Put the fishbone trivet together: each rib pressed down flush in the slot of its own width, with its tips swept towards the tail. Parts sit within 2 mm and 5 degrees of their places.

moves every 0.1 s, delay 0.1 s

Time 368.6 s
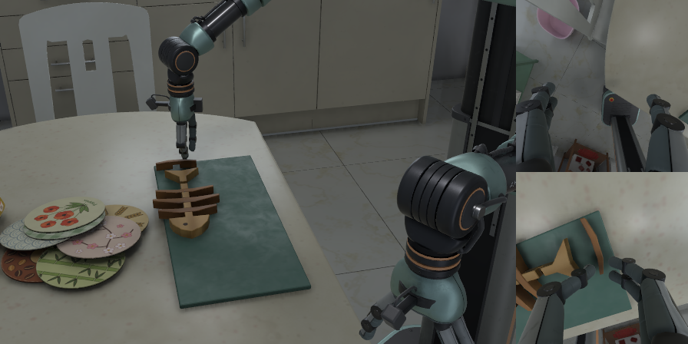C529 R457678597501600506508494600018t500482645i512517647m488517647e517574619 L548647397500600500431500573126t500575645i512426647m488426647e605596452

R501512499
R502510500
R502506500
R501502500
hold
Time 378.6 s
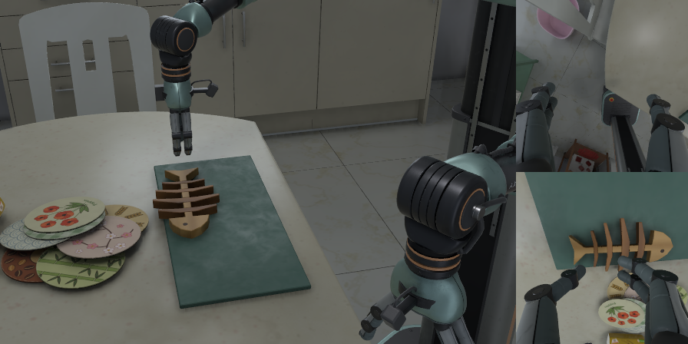C529 R458657566500600500518500402046t500468645i512531647m488530647e513572618 L547647397500600500431500573126t500575645i512426647m488426647e605596452

hold
R501498500
hold
hold
hold
hold
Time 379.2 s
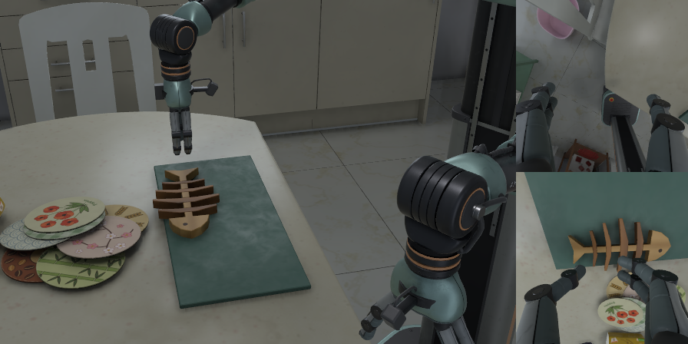C529 R458657565500600500518500402045t500468645i512531647m488530647e513572618 L548647397500600500431500573126t500575645i512426647m488426647e605596452

hold
hold
hold
hold
hold
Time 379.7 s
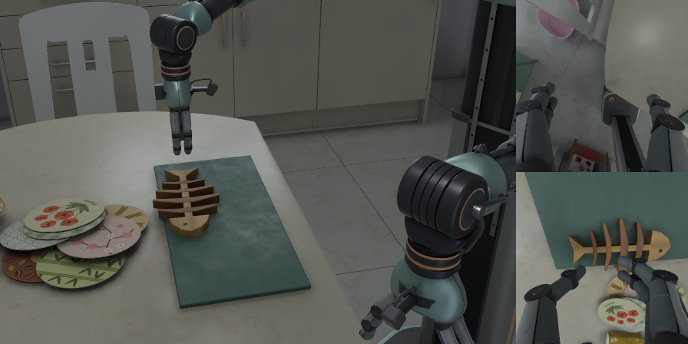C529 R458657566500600500518500402045t500468645i512531647m488530647e513572618 L548647397500600500431500573126t500575645i512426647m488426647e605596452

done
